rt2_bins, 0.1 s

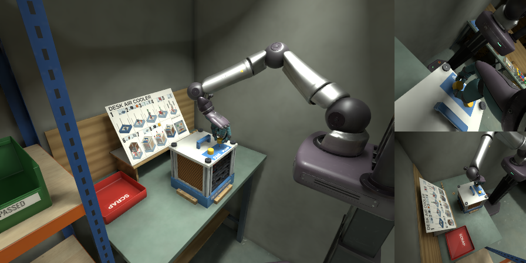R 483 47 277, 0 0 -100, -97 -26 0, 19, tips 15 29 124, 24 63 125, 5 64 125, -10 42 56, -22 42 51. Base. Camera 47 757 735, 56 -70 -46, -78 -63 1

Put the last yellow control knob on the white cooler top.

0 128 128 125 128 128 128 243 128 128 128 128 128 128 128 128 128 128 128 128 128 128 128 128 128 128
